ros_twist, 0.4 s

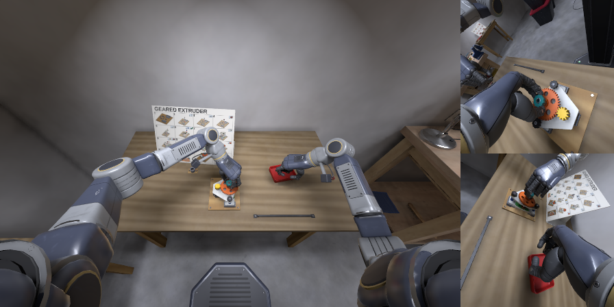R 486 -248 125, 0 1 -100, 34 94 1, 11, tips 17 29 107, 18 65 108, 6 44 74, -10 40 66, -21 39 59. L 468 3 103, 0 1 -100, 60 80 1, 22, tips 14 -26 124, 25 -63 126, 6 -64 126, -10 -40 63, -21 -39 57. Base. Head 0 50. Camera 112 -1 733, 64 0 -77, 0 -100 0

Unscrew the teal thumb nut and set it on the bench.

right_twist: {linear: {x: 0.000, y: 0.001, z: 0.000}, angular: {x: 0.00, y: 0.00, z: 0.00}}
right_gripper: {position: 0.011}
right_thumb: {thumb_x: 0.000, thumb_y: 0.000, thumb_z: 0.000}
right_index: {index_x: 0.000, index_y: 0.000, index_z: 0.000}
right_middle: {middle_x: 0.000, middle_y: 0.000, middle_z: 0.000}
right_ring: {ring_x: 0.000, ring_y: 0.000, ring_z: 0.000}
right_little: {little_x: 0.000, little_y: 0.000, little_z: 0.000}
left_twist: {linear: {x: 0.001, y: -0.002, z: 0.002}, angular: {x: 0.01, y: -0.01, z: 1.84}}
left_gripper: {position: 0.007}
left_thumb: {thumb_x: 0.002, thumb_y: -0.006, thumb_z: -0.002}
left_index: {index_x: -0.002, index_y: 0.007, index_z: -0.003}
left_middle: {middle_x: 0.000, middle_y: 0.003, middle_z: -0.002}
left_ring: {ring_x: 0.000, ring_y: -0.001, ring_z: -0.011}
left_little: {little_x: 0.000, little_y: -0.001, little_z: -0.009}
cmd_vel: {linear: {x: 0.000, y: 0.000}, angular: {z: 0.000}}
head: {pan: 0.00, tilt: 0.00}
